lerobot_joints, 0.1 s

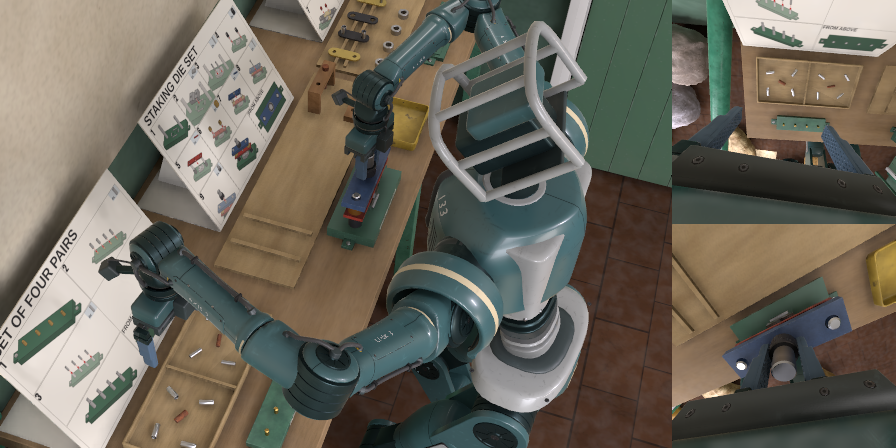R joints 104 47 -101 125 -83 84 -98, 356 -156 124, 0 0 -100, -9 -100 0, 35. L joints -19 119 28 92 118 -95 15, 411 437 282, 0 0 -100, 0 -100 0, 110. Torso joints 386. Base. Camera -191 1102 1608, 28 -57 -77, -89 -46 2
{"right_j1.pos": 103.8, "right_j2.pos": 47.0, "right_j3.pos": -101.0, "right_j4.pos": 125.4, "right_j5.pos": -83.0, "right_j6.pos": 84.1, "right_j7.pos": -97.7, "right_grip.pos": 32, "left_j1.pos": -19.0, "left_j2.pos": 119.1, "left_j3.pos": 27.8, "left_j4.pos": 91.8, "left_j5.pos": 117.6, "left_j6.pos": -94.8, "left_j7.pos": 14.8, "left_grip.pos": 100, "t1.pos": 386.3, "forward.pos": 0.0, "left.pos": 0.0, "turn_left.pos": 0.0}

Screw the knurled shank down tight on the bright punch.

{"right_j1.pos": 105.5, "right_j2.pos": 46.7, "right_j3.pos": -102.7, "right_j4.pos": 125.5, "right_j5.pos": -82.4, "right_j6.pos": 83.0, "right_j7.pos": -70.0, "right_grip.pos": 24, "left_j1.pos": -19.0, "left_j2.pos": 119.2, "left_j3.pos": 27.9, "left_j4.pos": 91.7, "left_j5.pos": 117.7, "left_j6.pos": -94.9, "left_j7.pos": 14.8, "left_grip.pos": 100, "t1.pos": 385.4, "forward.pos": 0.0, "left.pos": -0.2, "turn_left.pos": 0.0}
